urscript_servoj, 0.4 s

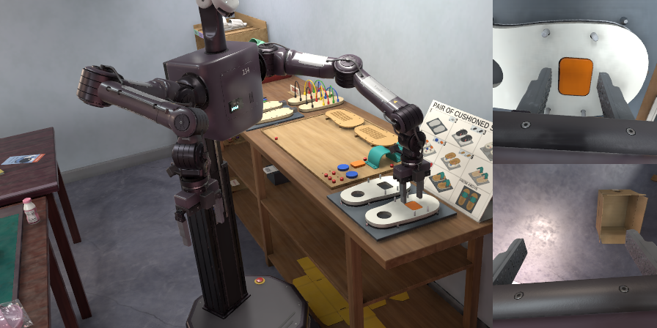R joints -5 117 -5 107 -72 22 110, 389 -477 265, 0 0 -100, 0 100 0, 110. L joints 84 19 -114 44 -67 13 89, 623 228 63, 0 0 -100, 51 86 0, 50. Torso joints 789. Base. Camera 1259 -1213 953, -62 66 -42, 76 64 -13
servoj([-0.0893, 2.0353, -0.0867, 1.8630, -1.2525, 0.3894, 1.9274]) # right
rq_move(0) # right
servoj([1.4596, 0.3261, -1.9815, 0.7712, -1.1720, 0.2326, 1.5510]) # left
rq_move(139) # left
set_torso([0.789])
set_base([0.000, 0.000, 0.0000])

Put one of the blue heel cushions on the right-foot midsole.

servoj([-0.0893, 2.0350, -0.0873, 1.8621, -1.2522, 0.3895, 1.9263]) # right
servoj([1.5302, 0.7313, -1.9232, 1.3855, -1.1857, 0.0342, 1.5551]) # left
rq_move(115) # left
set_base([0.000, 0.000, 0.0002])
